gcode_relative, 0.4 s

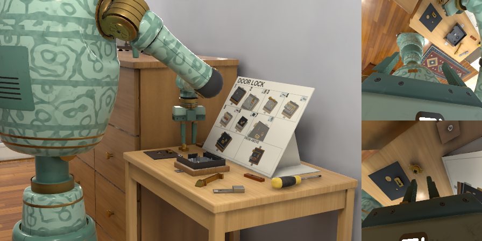R 483 -189 847, 0 0 -100, 68 -73 0, 26. L 331 -19 1143, -12 -16 -98, -16 -97 18, 110. Base. Camera -1076 -1072 1237, 85 50 -18, 51 -86 1

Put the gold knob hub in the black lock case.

T1 G91 G1 X10.1 Y22.3 Z6.6 A0.0 B-0.1 C0.5 S39.4
